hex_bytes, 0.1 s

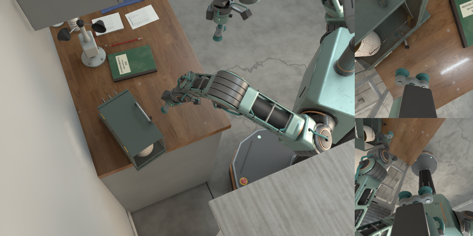R 124 1019 774, 0 99 -15, 32 14 94, 40. L -71 1363 673, -40 90 15, 34 -1 94, 40. Camera 1493, -2 91 41, 100 2 0

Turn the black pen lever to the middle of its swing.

8307F28418757EC7CD0008037E8885800800800000
